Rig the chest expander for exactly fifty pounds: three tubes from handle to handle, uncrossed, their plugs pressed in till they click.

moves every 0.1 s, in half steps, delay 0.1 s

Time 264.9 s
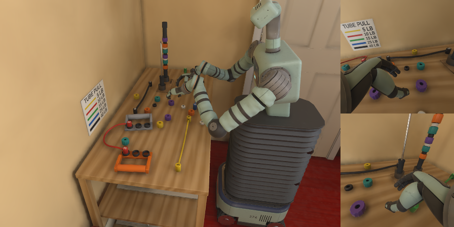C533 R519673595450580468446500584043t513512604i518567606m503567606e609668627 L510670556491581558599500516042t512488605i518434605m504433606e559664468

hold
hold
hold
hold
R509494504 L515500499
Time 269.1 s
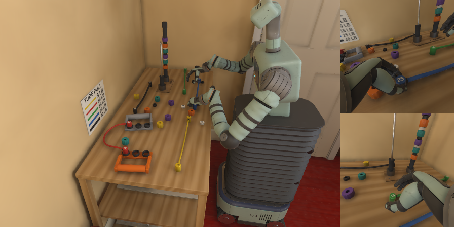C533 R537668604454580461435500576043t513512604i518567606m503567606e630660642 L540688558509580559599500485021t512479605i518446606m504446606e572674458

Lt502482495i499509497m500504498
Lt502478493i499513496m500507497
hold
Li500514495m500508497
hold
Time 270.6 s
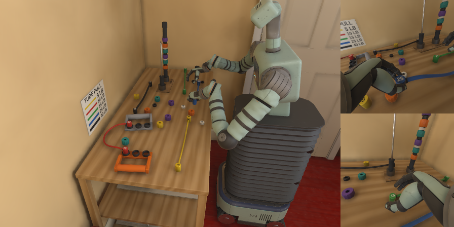C533 R537668604454580461435500576043t513512604i518567606m503567606e631660642 L539672547509580559599500485018t513477604i519446605m503446605e568669449

R504494511497496493500 L489488424e511480425
R505500517494490491500 L488492426e515478424
R508506522492484488500 L488494426
R530520522497478495500 L490496427
R554532517501476504500 L490498429
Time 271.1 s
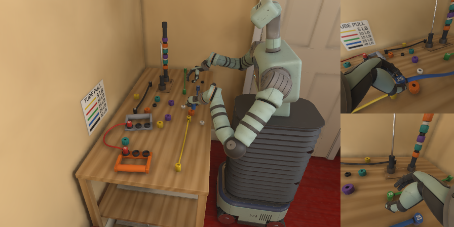C533 R539670608465581453428509569043t513512604i518567606m503567606e637653647 L535670526509580559599500485018t512477604i519446605m503446605e573662428

R564528509504480509500 L492498437
R560520504506486511500 L494498450
R539516500504492509500 L495498466
R519512496504498503500 L496498481
R507506495502500500500 L498498489
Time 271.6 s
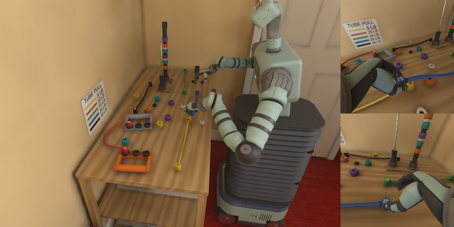C533 R552677610465580452419500559043t513512604i518567606m503567606e656653644 L533670513509580559599500485018t512477604i519446605m503446605e578656416

hold
hold
hold
hold
hold
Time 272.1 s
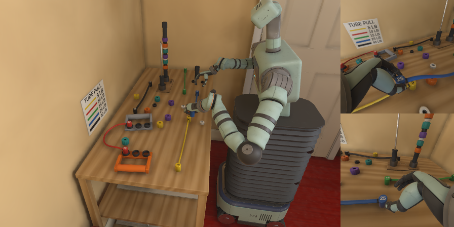C533 R553677610465581452419500559043t513512604i518567606m503567606e656653644 L532670512509580559599500485018t512477604i519446605m503446605e579656416

R497504493
R493512486
R490520480
R489528475500500502500
R490530478
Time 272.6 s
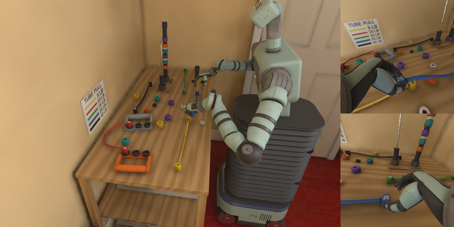C533 R551682606465581452419500559043t513512604i518567606m503567606e654659640 L532670512509580559599500485018t512477604i519446605m503446605e579656416

R491526482
R496518489
R499510494
hold
R500498500
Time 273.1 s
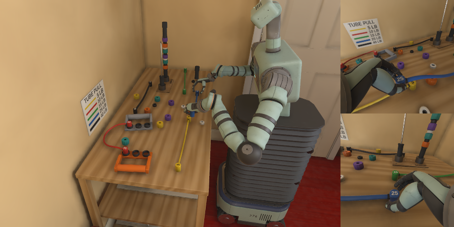C533 R549688603465580452419500559043t513512604i518567606m503567606e653663636 L532670512509580559599500485018t512477604i519446605m503446605e579656416

hold
hold
Rt500502500i500497500m500497500
Rt500505500i500495500m500494500
Ri500495500
Rt500504500i500494500m500494500
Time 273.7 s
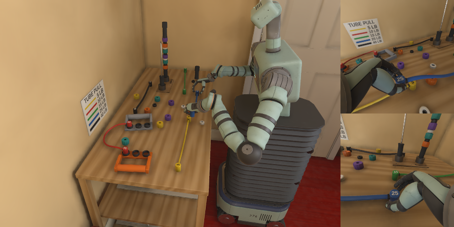C533 R549688603465580452419500559037t513514604i518564606m503564606e652663637 L532670512509580559599500485018t512477604i519446605m503446605e579656416

Rt500504500i500494500m500494500
Rt500504500i500494500m500494500
Rt500504500i500494500m500494500
Rt500504500i500494500m500494500
Rt500504500i500494500m500494500
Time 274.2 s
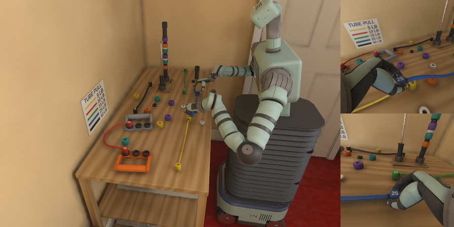C533 R549688603465580452419500559023t513520604i518555606m504555606e652663637 L532670512509580559599500485018t512477604i519446605m503446605e579656416

Rt500499500i500493500m500499500
R502498498t500504499i500497499m500498499
Rt501513497i499493497m500496498
Rt501518495i499492496m500494497
hold
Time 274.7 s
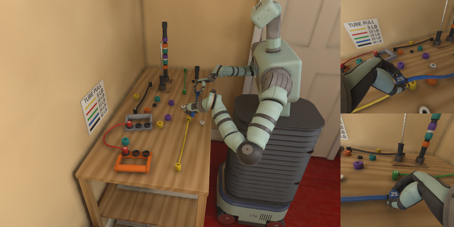C533 R549688603465580452419500559019t513520604i518551605m503553606e653663636 L532670512509580559599500485018t512477604i519446605m503446605e579656416

Rt501516496i499491497
hold
hold
R502484500
R498470500 L498496500
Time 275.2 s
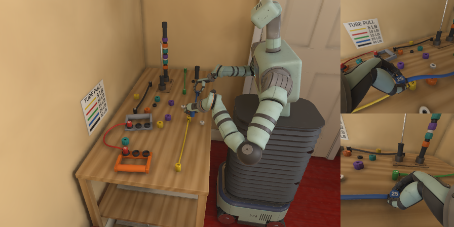C533 R549687603465580452419500559018t513521604i517551605m503553605e652663637 L532670512509580559599500485018t512477604i519446605m503446605e579656416

R486456497 L478492496502496502500
R468446496498504498500 L455486489502488502500
R440452492496508497500 L446484487499478504500
R418466490495510497500t500517495i500489496m501493498 L444484487496472507500
R411474488495512495500t500519495i500488496 L444484487496468507500
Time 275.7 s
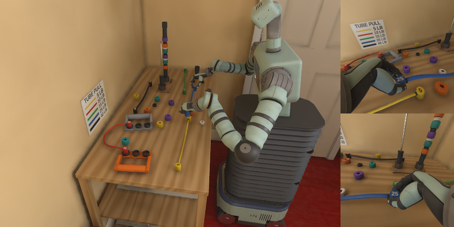C533 R538676602464580452422502562018t513521604i517551605m503553605e634663639 L522668510500581559600502497018t512477604i519446605m503446605e575656419

R411474486495514495500t501521493i500487495m501492497 L446482487498468508500
R411474484495514497500 L447482489498468508500
R411476484495514497500 L446484493498468508500
R411478484495514495500 L444486495498468508500
R411478484495514495500 L442486494498468508500e471508545
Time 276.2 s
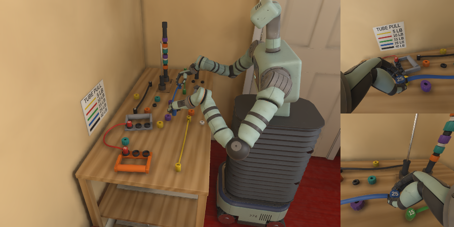C533 R513671598462579452430510571018t512522604i519551605m504553606e605664630 L505664507477581554596509527018t512477604i519446605m503446605e569660429

R412476482496514497500 L442486496496466507500e468504549
R412474482496514497500 L439486498496466507500
R412474482495514497500 L439484500498468510500
R412476480495514497500 L438484502498468510500
R414474481495514497500 L436486503498468508500e463490560
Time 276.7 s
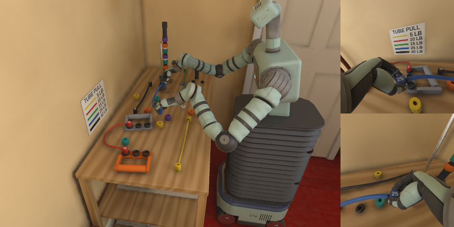C533 R487665593460579453441517579018t512522604i519551605m504553606e581655617 L487661506456580541582516555018t512477604i519446605m503446605e560661444

R416474481496512497500 L436486505496472507500e460482555
R426476483498508500500 L442486505497478505500e467478544
R440478486 L453488503499486504500
R459482490500502502500 L469488500
R479490494 L484492499500498502500
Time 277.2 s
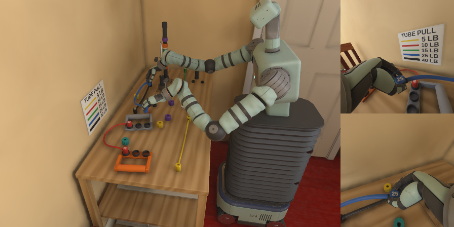C533 R466659588459579454447520582018t512522604i519551605m504553606e566641606 L470659507446579530568521570018t512477604i519446605m503446605e552656454

R492494498 L492494498
hold
hold
Rt503520493m500491496
Lt503480493i498514495m501507498
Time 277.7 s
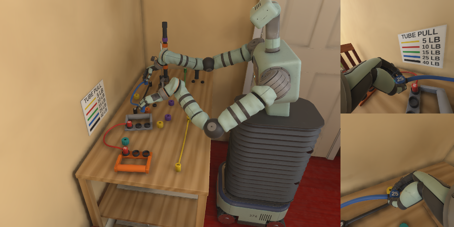C533 R464658588458578454447520582018t513522604i519551605m504553606e565640605 L468658506445578529568521570018t512477604i519446605m503446605e552655455

hold
L504496501
R504496501 L504496503
hold
hold
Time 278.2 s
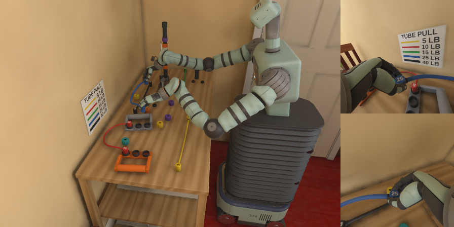C533 R464658588458578454447520582018t514522604i519551605m504553605e565640605 L468658507445578529568521570018t513477604i517446605m504446605e552655455

hold
B500503500
B500512500
L503496496 B500524500
B500536500
B500547500
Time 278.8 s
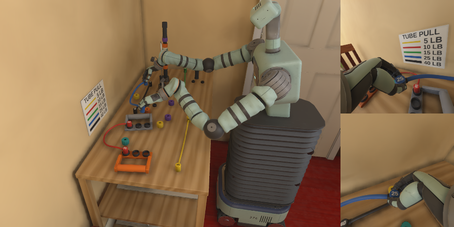C533 R463658582458578454447521582018t514522604i519551605m504553605e563640595 L467658501445578529568522570018t513477604i517446605m504446605e550655445

B499555500
B499559500
B500561501
Lt501480493 B500561501
B500558500
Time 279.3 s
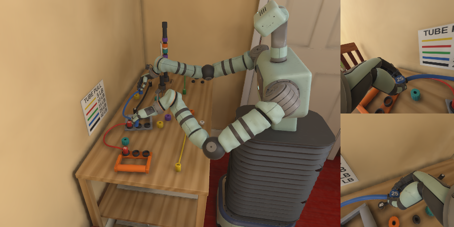C533 R457658549458578454447520582018t514522604i519551605m504553605e558640563 L462658468445578529568521571018t513477604i517446605m504446605e545655413

B500552500
B499543500
B499532500
B500520500
R504498509 B500508500
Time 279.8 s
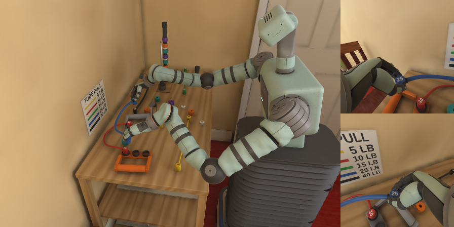C533 R453658524458579454447520583018t514522604i519551605m504553605e555640542 L458658443445578530568521571018t512477604i517446605m504446605e541655392

hold
hold
hold
hold
hold
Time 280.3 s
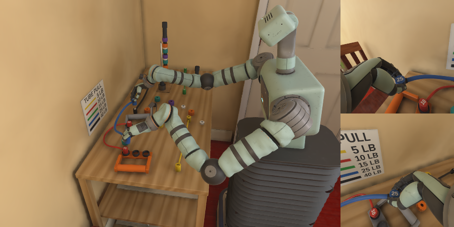C533 R453658525458578454447520582018t514522604i519551605m504553605e555640542 L458658444445578529568521570018t512477604i517446605m504446605e541655392

Rt501521494m500492497
hold
hold
hold
hold
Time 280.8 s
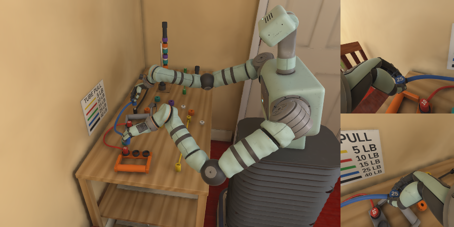C533 R453658525458578454447520582018t514522604i519551605m503553605e555640542 L458658443445578529568521570018t512477604i517446605m504446605e541655392

R496488499 L500488490
R491484496500502500500 L497484485500498500500
R498508479 L502510500
R511540464 L510542520500498500500
R521560457498500500500 L517560536
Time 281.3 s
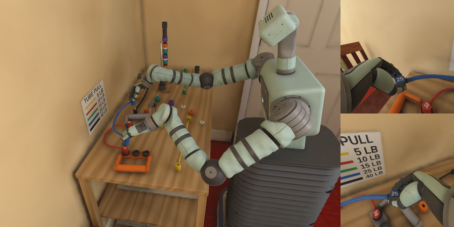C533 R452660521458579454448520583018t514522605i519551605m503553605e554641539 L457660443445578529567521571018t512477604i517446605m504446605e542656393

R525566458 L520568543e512518523
R526562460 L518562540e508514520
R523552468 L516552532e508512522
R515536476 L514536523e505508517
R511518488 L509520514
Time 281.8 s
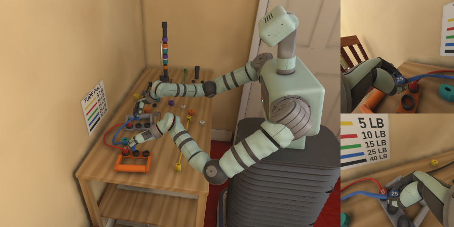C533 R457677511458578454448521583018t514522605i519551605m503553605e559650536 L462677453445578528566521572018t512477604i517446605m504446605e545661398

R507506493 L505506505
Rt500521493
L502496500
hold
hold
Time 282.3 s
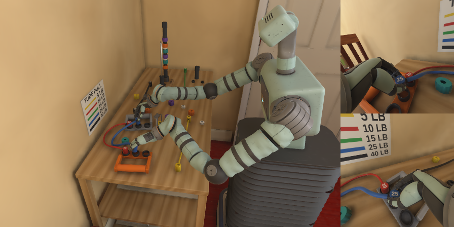C533 R458679510458578454448521583017t513522604i519551605m503553605e559651535 L462679454445578528567521572018t512477604i517446605m504446605e546661399

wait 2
Li500513496m500508497
R502500500 L504500501
R502504502502500500500 L504504503
R502506502502500502500 L505506505
R502506500 L505506503
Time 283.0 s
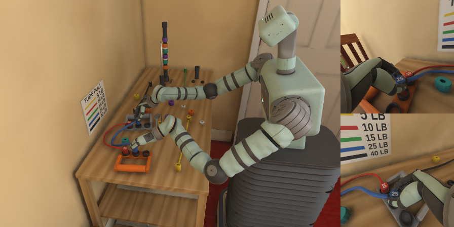C533 R458680510458578454448520583017t513522604i519551605m503553605e559651535 L462680455445578528567521572018t512477604i518446605m504446605e546662399

R502506500 L504508501500500498500
R502506500 L502506500
R502504502502500500500 L504504503502500498500
R502504502507500504500 L504504503505500497500
R502506498514500509500 L500504500512500490500
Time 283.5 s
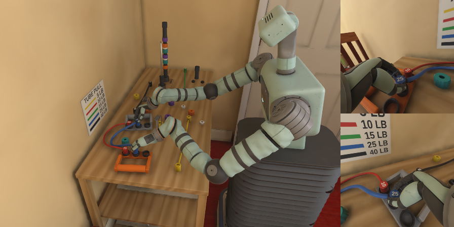C533 R458682511457579456448518583017t513522604i519550605m503553605e560652535 L463683455446579529567519572018t512477604i518446605m504446605e546662400

R505504495518500514500 L497504495518500483500
R507502493520500514500 L497502493518502483500
R508500491518500512500 L497500493515500487500
R505500495 L499500496507500493500
R502500498 L502500498502500498500
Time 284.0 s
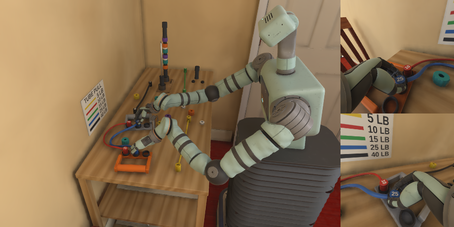C533 R458684510449580468447499585017t513522604i519550605m503553605e562655534 L462685454456580540568500573018t512477604i518446605m504446605e546662398

R502500498500500500500
L502498500
hold
hold
R502496500
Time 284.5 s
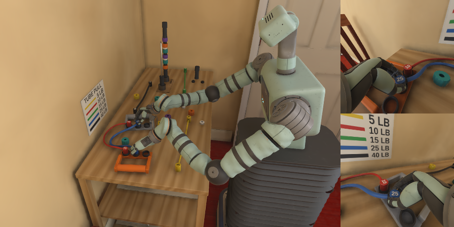C533 R458684510448580469447499585017t513522604i519551605m503553605e562655534 L462685454457580541568500573018t512477604i518446605m504446605e546662398

hold
hold
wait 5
Rt501518494i498490496m501493497 Lt502483495i499512496m500507497
Rt500508498i499496499m500497499 Lt501493499i499505499m500503499
Rt500499500i501500500m500501500 Lt500501500i500499500m500499500
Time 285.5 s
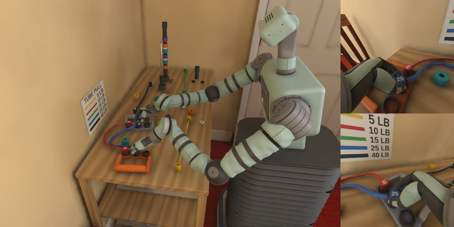C533 R458684510449580469447499585018t513522604i518551605m503553605e562655534 L462685454457580541568500573019t512477604i518446605m503446605e546662398

Rt500499500i501501500
Rt500498500i501501500m500502500 Lt500501499i500498500m500498500
Rt500498500i500502500m500502500 Lt500501500i500498500m500497500
Rt500496500i500505500m500505500 Lt499504500i500495500m500495500
Rt499495500i499509500m500507500 L502496500t500504500i500495500m500495500
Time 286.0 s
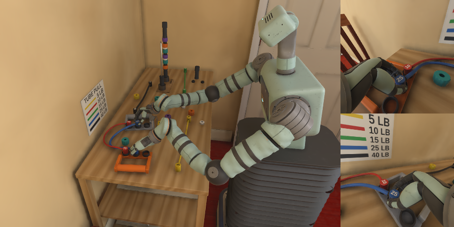C533 R458684510449580468447499585025t513518605i519554605m503556606e562655534 L462685454457580541568500573025t512480604i518443605m503442605e546662398

Rt500498500i499507500m500505500
Rt500501500 Lt500501500
Rt500502500
R502488500 L502486500
R504478499 L502474500
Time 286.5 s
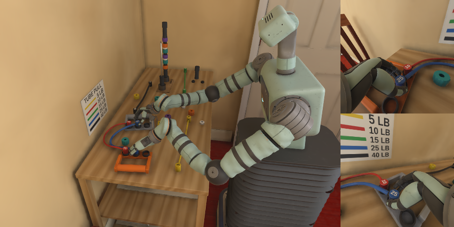C533 R458684510449580468447499585032t513517605i518561605m503561606e562655534 L462684454457580541568500573031t512483604i518439606m503439605e546662399

R505470497 L504466501
R505466495 L505462503
R507472485 L508470512
R511484478 L511482518
R511492478 L511492518
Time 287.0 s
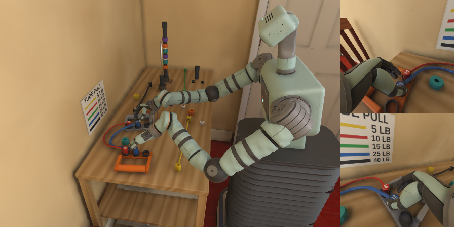C533 R459677507449580469447499585031t513517605i518561605m503561606e561655533 L463677457457580541568500573031t512483604i518439606m503439605e546662401

R508498481 L509498514
L507500507
R505498497 L504498503
hold
R502496500
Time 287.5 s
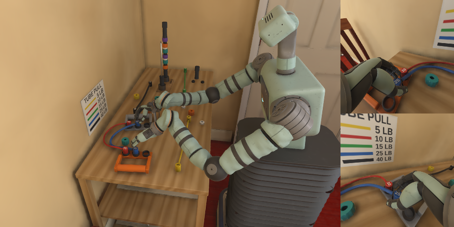C533 R460678504449580469447499585031t513517605i518561605m503561606e562655532 L464677459457580541568500573031t512483604i518439606m503439605e546662403

hold
R500498500 L502502498
R498502500 L500508498
R498506500 L500508498
R500506500 L502506498e495494495
R502504500 L502504498
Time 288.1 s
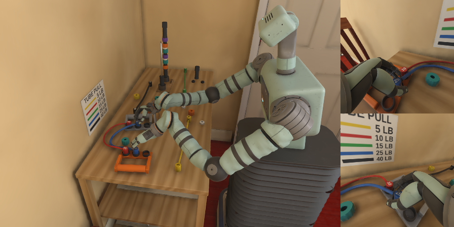C533 R459679504449580469447499585031t513517605i518561605m503561606e561655531 L464679459457580541568500573031t512483604i518439606m503439605e546662402

R504504503 L502504498
R504510503 L502510498
R502516502 L500516500
R502520500 L500522500
R500524500 L500526500
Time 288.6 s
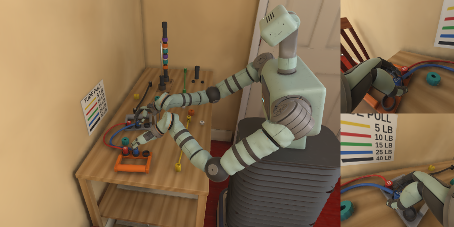C533 R460680505448579469447498585031t513517605i518561605m505561604e562655531 L465680458455580540568501573031t512483604i518439606m505439604e546662401

R498526502 L498526502
R498526502 L498526502
Rm497500502 L498526502m497500503
Rm496500503 Lm496500504
hold
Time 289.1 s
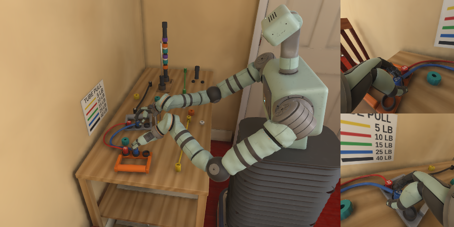C533 R460680505447579469447497584032t513517605i518561605m506561603e561655531 L465681458454580540568502573031t512483604i518439606m506439603e546662401

Rm495500504 Lm495500504
Rt500498500i500502500m496502504 Lt500502500i500498500m495498504
R498514502t500495500i500505500m496506504 L498516502t500505500i500494500m494493504
R498502502m495508503 L498502502i500495500m493492504
R504476503497502495500t500496500m494509503e498496510 L504478503503502495500m493491503
R513446507496504499500m494510502 L515454505503504496500m493491503
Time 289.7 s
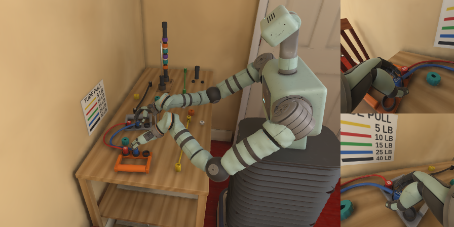C533 R460679505448580469447498585040t513513605i518566605m502566607e561655532 L465679458457580541569501573040t512487604i518434606m501435607e546663402

R538426516493508507500m498504500 L542446515502512498500m497494500e505502495
R566428526489514514500m502498498 L571458524502522500500m503501498e516510483
R579442532487518516500m504497498 L585482532502530502500m504503498e525518477
R580456537487522516500 L587498534502532500500m504504498e530522473
R580466537487520516500m502499499 L587508534502532500500m503502499e529522475
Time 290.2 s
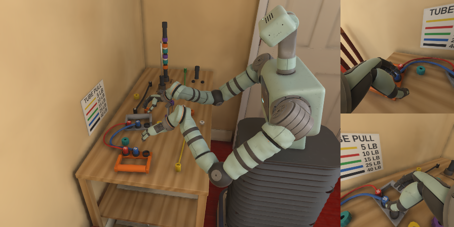C533 R476662512435570470459502591042t513512605i518566605m503567605e572665537 L483671465466579550583500556042t512488604i518434606m502432606e551667397

R578470536487518516500 L587512534502528500500e529522479
R571470533491514513500 L579510532502522500500m501500500e527518489
R562472527494510507500 L568508528500516500500e523516498
R545480519 L551504520e517512506
R526488511 L532500513500502498500e511510508
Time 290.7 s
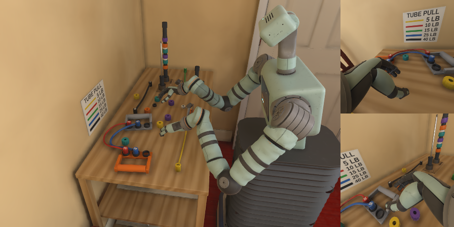C533 R493654521426561472469506595042t513512605i518566605m504567605e584674538 L502673473474579556591501541042t512488604i518434606m504433605e558672395

R513492507500502500500 L517500507e505504505
L506500501e502502500
Le500500498
hold
hold
B500497500
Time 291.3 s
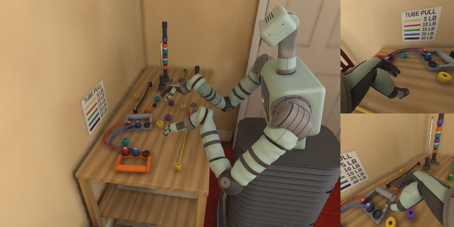C533 R494653521426561472470506595042t513512605i518566605m504567605e585674537 L504673474475579556591500541042t512488604i518434606m504433605e559673396

B500490500
B500482500
B500473500
B500466500
B500459500
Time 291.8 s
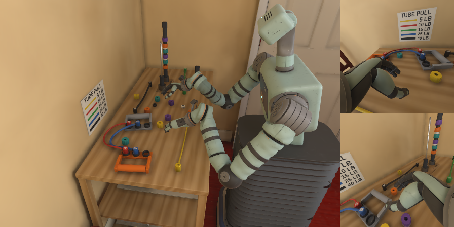C533 R496653533426561473470506595042t513512605i518566605m504567605e587674549 L506673485475579556591500541042t512488604i518434606m504433605e561673408

B500453500
B500447500
B500442500
B499438499
B499434499
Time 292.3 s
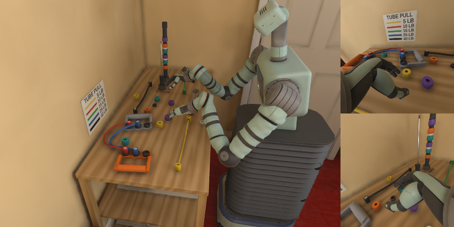C533 R502653563426561473470506595042t513512605i518566605m504567605e592674579 L511673515475579556591500541042t512488604i518434606m504433605e567673438

B500432500
B500432500
R500498500 B500432500
B500432500
B500434500
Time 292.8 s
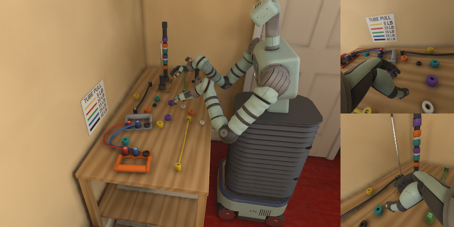C533 R508653600426561473470506595042t513512605i518566605m504567605e599674616 L518673553475579556591500541042t512488604i518434606m504433605e573673475

B500437499
B500441499
B500446500
B500452500
B499458500
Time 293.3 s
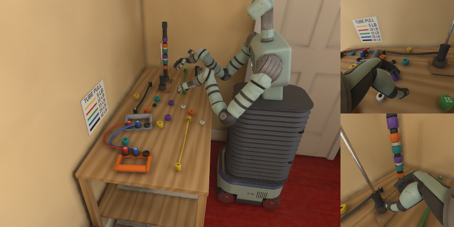C533 R514653633426561472470506595042t513512605i518566605m504567605e604674648 L524673585475579556591500541042t512488604i518434606m504433605e579673507

B499464500
B500471500
B500480500
B500488500
hold
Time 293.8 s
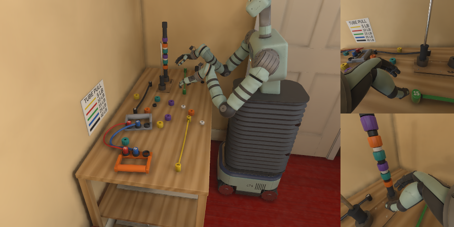C533 R517654647426561472470506595042t513512605i518566605m504567605e607674662 L526673599475579556591500541042t512488604i518434606m504433605e582673521

hold
hold
hold
hold
R502486500 L510496502
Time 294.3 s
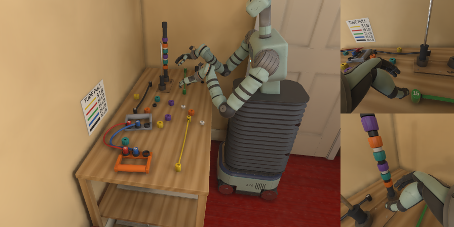C533 R517653646426561473470506595042t513512605i518566605m504567605e607674662 L526673599475579556591500541042t512488604i518434606m504433605e582673521

R502474498 L516498501500502500500
R501462494 L518506504500504500500
R501458494500498500500 L516514509500504502500
R501470496 L510518512
R500484498 L502514511500502500500
